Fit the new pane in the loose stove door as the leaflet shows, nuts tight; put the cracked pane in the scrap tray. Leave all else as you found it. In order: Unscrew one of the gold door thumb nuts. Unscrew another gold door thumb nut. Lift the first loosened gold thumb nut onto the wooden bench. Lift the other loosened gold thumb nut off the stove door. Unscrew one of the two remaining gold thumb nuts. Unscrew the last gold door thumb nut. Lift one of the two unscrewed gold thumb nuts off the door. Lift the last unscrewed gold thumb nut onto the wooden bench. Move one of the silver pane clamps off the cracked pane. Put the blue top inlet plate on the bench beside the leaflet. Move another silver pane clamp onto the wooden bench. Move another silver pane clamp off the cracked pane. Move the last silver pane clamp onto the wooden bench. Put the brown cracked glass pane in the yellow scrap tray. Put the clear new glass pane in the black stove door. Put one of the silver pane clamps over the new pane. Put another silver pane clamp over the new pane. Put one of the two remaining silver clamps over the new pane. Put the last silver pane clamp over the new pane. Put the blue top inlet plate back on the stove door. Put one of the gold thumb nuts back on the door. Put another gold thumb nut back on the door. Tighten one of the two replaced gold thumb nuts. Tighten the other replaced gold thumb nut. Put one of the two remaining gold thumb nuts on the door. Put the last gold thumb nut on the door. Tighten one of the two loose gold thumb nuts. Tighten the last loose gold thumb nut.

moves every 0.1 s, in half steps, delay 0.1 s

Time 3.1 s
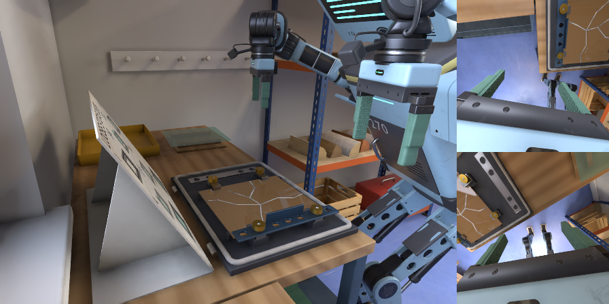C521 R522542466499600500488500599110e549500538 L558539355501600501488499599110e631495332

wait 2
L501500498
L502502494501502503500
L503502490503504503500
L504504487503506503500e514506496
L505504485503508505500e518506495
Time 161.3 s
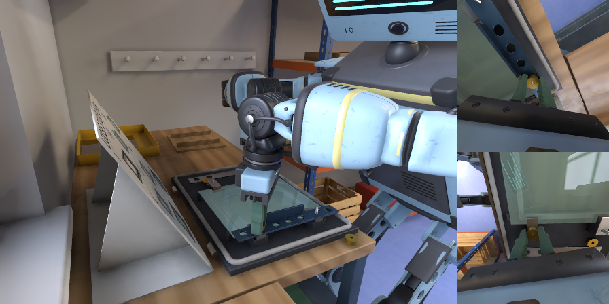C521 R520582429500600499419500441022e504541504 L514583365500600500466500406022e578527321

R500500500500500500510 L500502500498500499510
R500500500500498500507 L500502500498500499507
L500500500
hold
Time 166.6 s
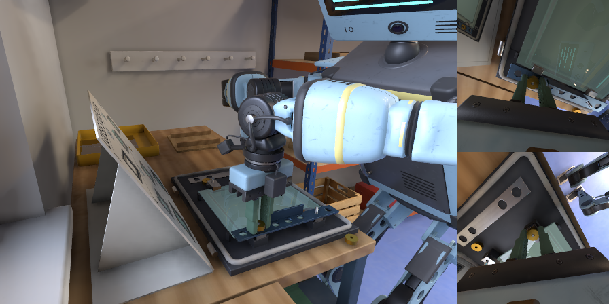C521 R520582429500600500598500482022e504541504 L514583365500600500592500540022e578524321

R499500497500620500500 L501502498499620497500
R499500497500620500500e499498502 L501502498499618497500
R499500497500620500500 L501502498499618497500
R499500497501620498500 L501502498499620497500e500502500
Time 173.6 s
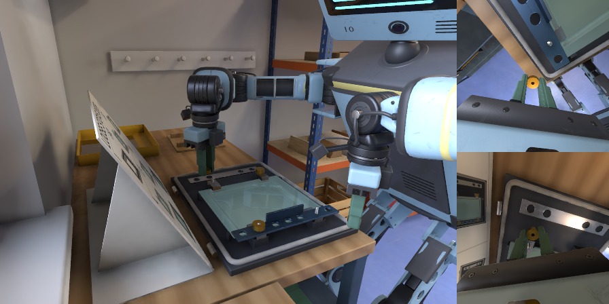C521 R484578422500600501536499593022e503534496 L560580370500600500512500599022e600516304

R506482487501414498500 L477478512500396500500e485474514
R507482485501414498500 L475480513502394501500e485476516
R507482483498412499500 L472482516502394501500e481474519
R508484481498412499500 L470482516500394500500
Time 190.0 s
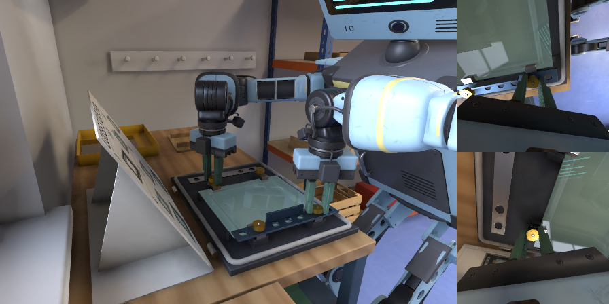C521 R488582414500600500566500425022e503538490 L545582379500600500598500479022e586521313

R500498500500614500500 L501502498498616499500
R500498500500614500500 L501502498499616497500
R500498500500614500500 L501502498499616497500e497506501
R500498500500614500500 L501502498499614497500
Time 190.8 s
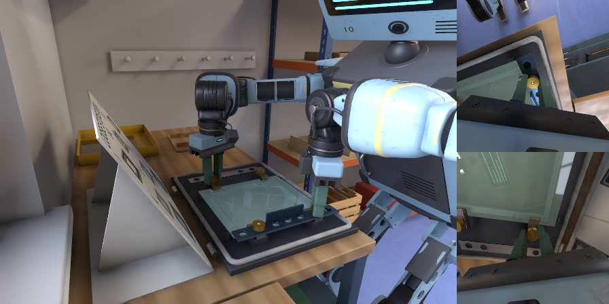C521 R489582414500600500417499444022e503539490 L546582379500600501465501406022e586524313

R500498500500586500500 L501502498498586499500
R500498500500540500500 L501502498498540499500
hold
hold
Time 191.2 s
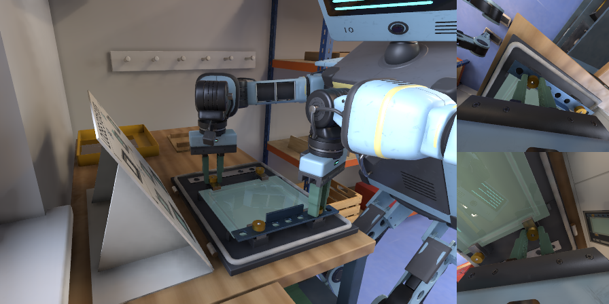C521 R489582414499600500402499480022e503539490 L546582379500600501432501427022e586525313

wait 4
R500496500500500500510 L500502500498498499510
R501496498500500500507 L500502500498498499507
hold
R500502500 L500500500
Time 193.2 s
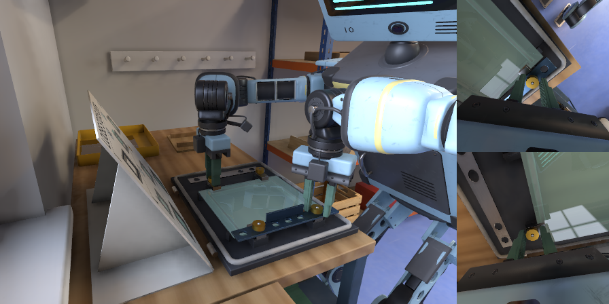C521 R488582414500600500560500420029e502537490 L546582379500600499593499465029e586520314

R500500500500384500500 L500500500502388501500
R498500499500384500500 L500500500502386501500
R500502500500382500500 L500500500500386500500e503490499
R500500500500382500500 L500500500500388500500
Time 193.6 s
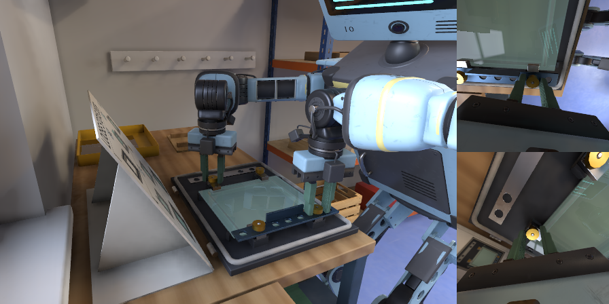C521 R488582414500600500600500495029e502536490 L546583379500600500588500547029e586518314

R500498500500384500500 L500498500499388502500e501484503
R500498500498384499500 L500500500499388502500
R500500500498382499500 L500500500502386501500
R500502500500382500500 L500500500502386501500e501488503
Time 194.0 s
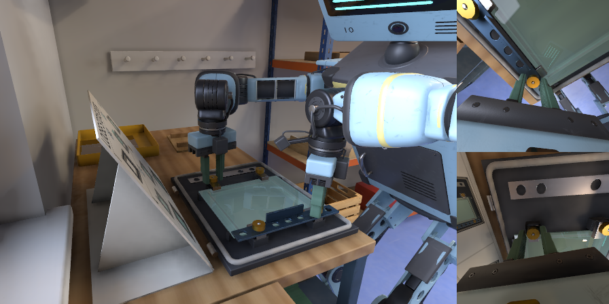C521 R488582414500600500559501581029e502536490 L546582379500600500514500599029e586516314

R500500500500384500500 L500500500499388502500
R500500500500384500500 L500500500499388502500
R500500500500384500500 L500500500502386501500e501488504
R500500500500382500500 L500500500502386501500
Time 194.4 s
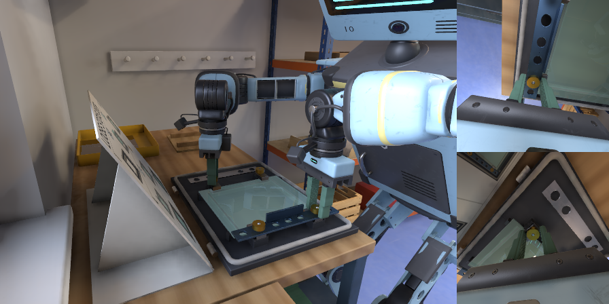C521 R488582414500600500487500599029e502536490 L546583379500600499443501582029e587513315

R500500500500382500500 L500500500499388502500
R500500500500384500500e500492500 L500500500499388502500e501484504
R500500500500394500471 L500498500501398503471
R500500500500436500500 L500500500502438501500
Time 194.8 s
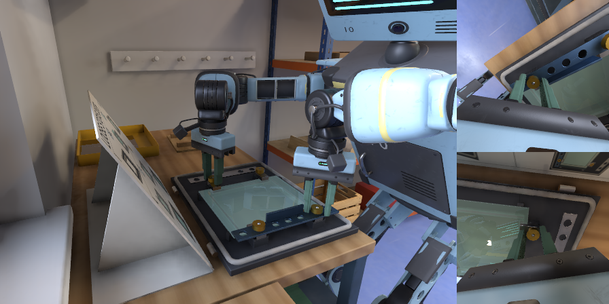C521 R488582414500600500416500554029e502535490 L546582379500600499401500513029e587510316

hold
hold
hold
hold
R500502500500548500500 L502500501498548499500e501502498
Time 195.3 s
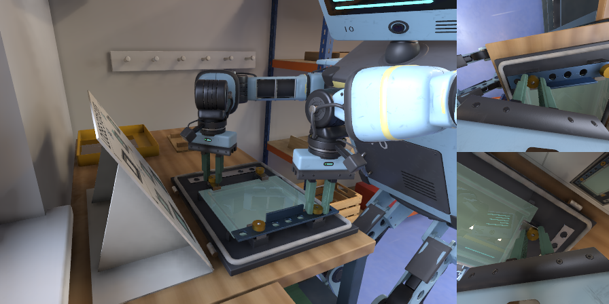C521 R488582414500600500408500538022e502535490 L545582379500600500400500495022e587510316

R500502500500596500500 L502500501498594499500
R500502500500614500500 L502500501499612497500e499512496
R500502500500616500500 L502500501499614497500
R500502500500618500500 L502500501499616497500e499512496
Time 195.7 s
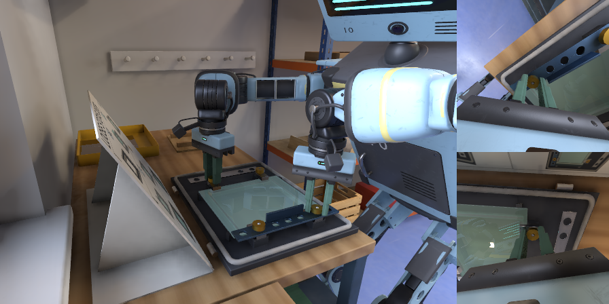C521 R488582414500600500450500587022e502536490 L545582379500600500418500557022e587513315

R500502500500618500500 L503502499499616497500
R501502498500618500500e501496498 L503502499499614497500e500508500
R501502498500618500500 L503502499497614497500
R501502498500616500500 L503502499497616497500
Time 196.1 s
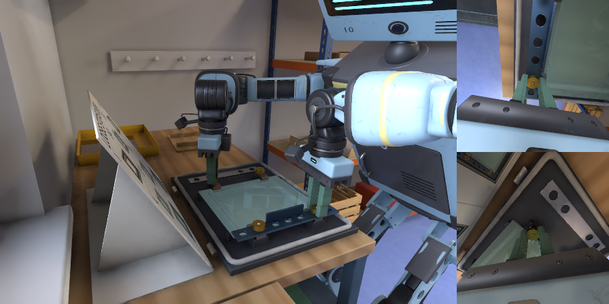C521 R488582414499600500534500594022e502536491 L545582379499600501489499599022e587515314

R501502498500616500500 L503502499497616497500
R501502498500618500500 L503502499499614497500e498510499
R501502498500618500500 L503502499499614497500
R501502498500616500500 L503502499498616499500e497508501
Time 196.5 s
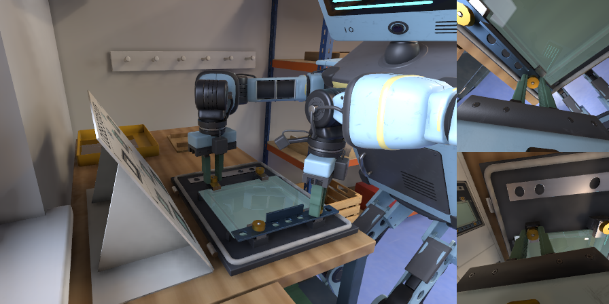C521 R488582415499600500594501534022e502537490 L545582379500600500567500574022e586518314

R501502498500616500500 L503502499498616499500
R499502497500616500500 L503502499498614499500
R499502497500618500500 L503502499498614499500e498508499
R499502497500618500500 L503502499496616499500
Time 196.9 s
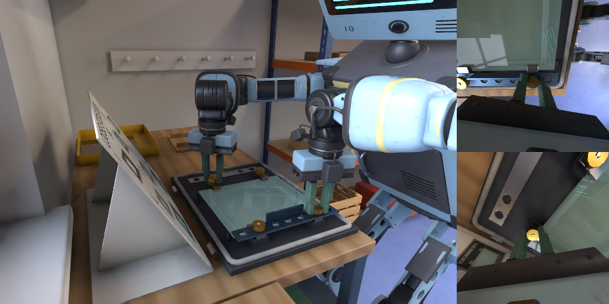C521 R489582414500600500587500451022e503537490 L545582379500600501600500498022e586521313

R499502497500616500500e500498500 L503502499496616499500e496504501
R499502497500616500500 L501502498499616497500
R499502497500618500500 L501502498499616497500e497506501
R499502497500618500500 L501502498499614497500
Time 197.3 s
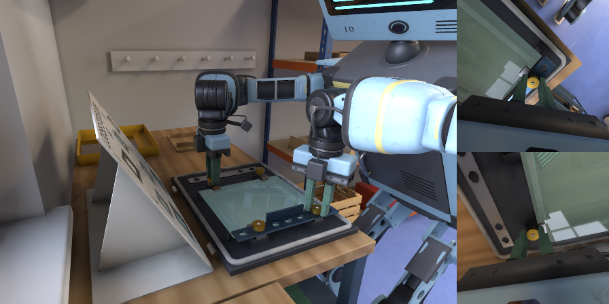C521 R489582414500600500520500402022e503538490 L546582379500600500564500423022e586522313

R498502499500618500500 L501502498499614497500
R498502499502620501500 L501502498499616497500e501504498
R498502499502612501500 L501502498498610499500
R498502499500574500500 L501502498498572499500
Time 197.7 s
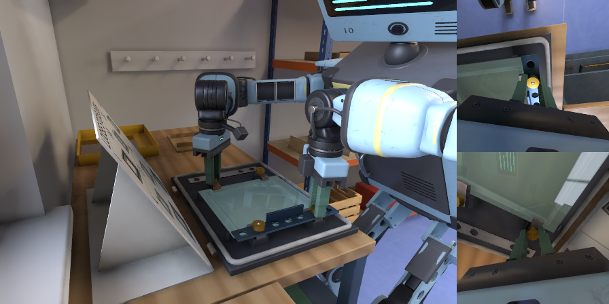C521 R489582414500600500433500426024e503538490 L546582379500600500478500402024e586523313

L501502498500530500500
hold
hold
R500500500500540500500 L500502500498538499500
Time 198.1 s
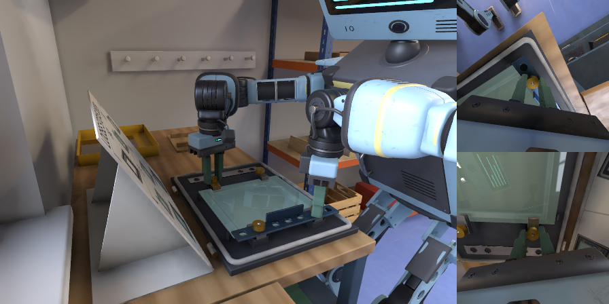C521 R489582414500600500424500435024e503539490 L546583379500600500465500406023e586524313

R500500500500572500500 L500502500498570499500
R498500499500554500500 L500502500500554500500
R501500498500520500500
L500500500500508500500
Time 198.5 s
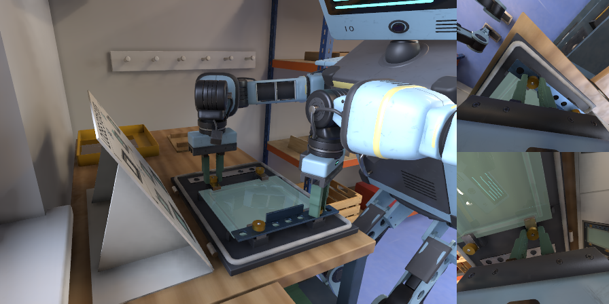C521 R489582414500600500407500464022e503539490 L546583379500600500438500422022e586525313

hold
hold
R498500499500502500510 L499500502500504500510
R498500499500502500508 L499500502500504500508
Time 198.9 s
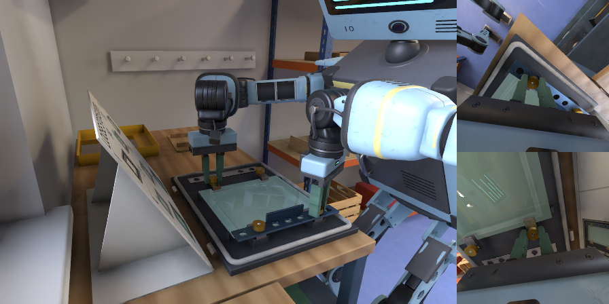C521 R488582414500600500406500465026e503539490 L546583379500600500437500422025e586525313

R500500500
hold
R500498500 L501498498
R500478500500494500500 L501482498500498500500e502484501
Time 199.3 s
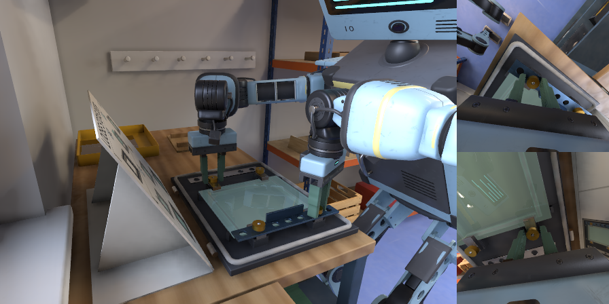C521 R488582414500600500406500466030e503539490 L546582379500600500436500423030e586525313

R500458500500480500507 L500466500500490500506e501474503
R500450500500446500500e498470493 L499460502500462500500e501472503
R502450501500414500508e499466496 L500464500500434500512e503474503
R508456500500398500500e499460502 L499466497500418500500e502474501
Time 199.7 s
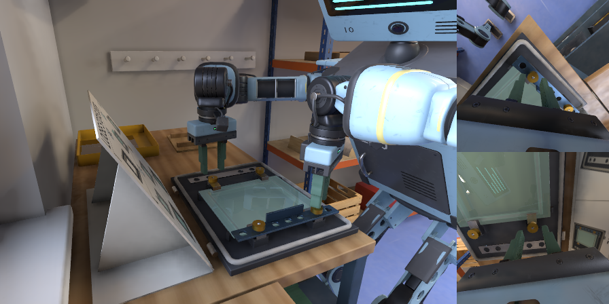C521 R489572414500600500426500433044e502534489 L546575379500600500459500409031e587519313

R518462503500394500506e500460506 L499468497500412500518e504476501
R525466506500394500500e501470509 L497468495499410502500e508472500
R531470508500394500506e501476509 L496468492499410502506e508470502
R537474509500394500500e501478511 L495470490500408500500e508474500
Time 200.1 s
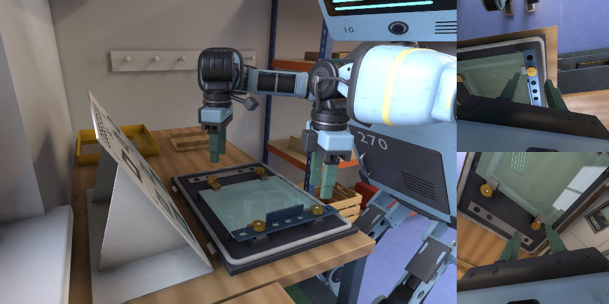C521 R494565415500600500496500400056e503527491 L545568378500600499524499403055e588513314

R539474510500394500506e504468514 L495470490502408501506e513470500
R539474508501394498500e503468509 L495472488502410501500
R541472509501394498506 L493470487500410500506
R541474509500394500500e504482508 L492470485500410500500
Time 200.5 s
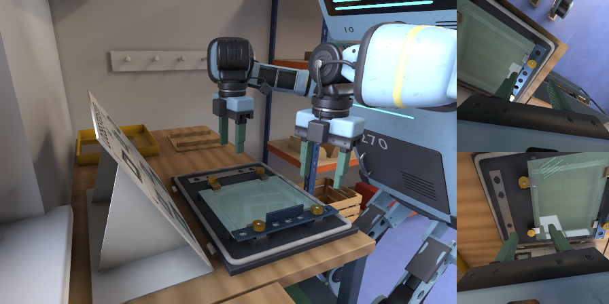C521 R503559417500600500569500427068e503521493 L544561376500600500580500440067e591508314

R539476508498394499507e505472510 L492472485499410502507
R539476510501394498500e503482509 L494472486499408502500
R539476510501394498505e505476504 L494472486500408500506
R539474508500396500500e505476504 L492470485500410500500
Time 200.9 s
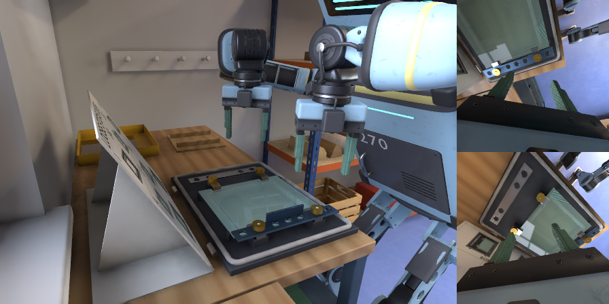C521 R511553419500600500600500498080e504516495 L542555372500600500600500504080e593502314

R537476507500406500500e503486505 L493472487500418500500
R522486505501442498500 L496484492500448500500
R506496502501480498500
hold
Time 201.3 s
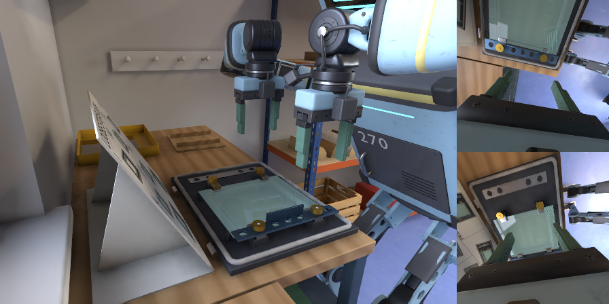C521 R516550420500600500591500542080e505514495 L541552371501600500590500543080e595498315

R500500500500500500500 L500500500
hold
hold
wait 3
R500502500
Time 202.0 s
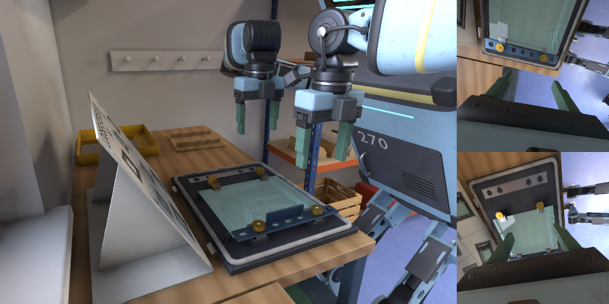C521 R516550420500600500591500542080e505514495 L541552371501600499591500542080e595498315

hold
hold
hold
hold
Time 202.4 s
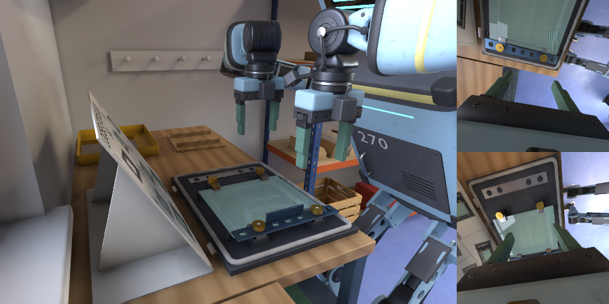C521 R516550420500600500591500542080e505514495 L541552371501600499591500542080e595498315

hold
hold
hold
hold
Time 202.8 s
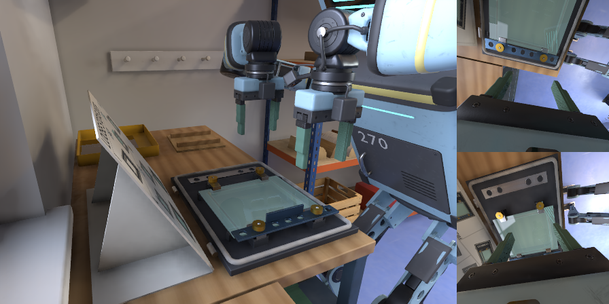C521 R516550420500600500591500542080e505514495 L541552371501600499591500542080e595498315

hold
hold
hold
hold
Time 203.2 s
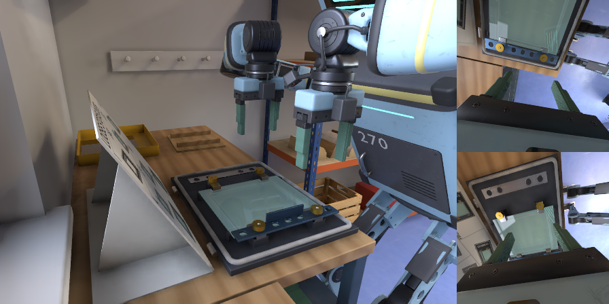C521 R516550420500600500591500542080e505514495 L541552371501600499591500542080e595498315

done
